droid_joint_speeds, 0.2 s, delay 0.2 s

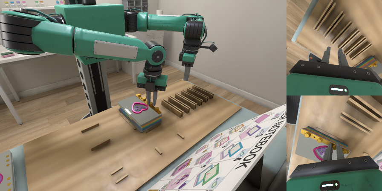R joints 99 16 -106 88 -80 77 -57, 600 -5 75, 0 0 -100, 80 60 0, 13. L joints 88 45 -84 102 89 -94 -92, 592 220 121, 1 0 -100, 51 -86 1, 24. Torso joints 550. Base. Camera 996 -348 449, -67 50 -55, 60 80 0

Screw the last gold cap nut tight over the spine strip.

[0.05, -0.03, -0.08, -0.04, 0.07, -0.06, 2.04, 1.00, 0.00, 0.00, 0.00, 0.00, 0.00, 0.00, 0.00, 0.78, 0.001, 0.000, 0.000, 0.00]
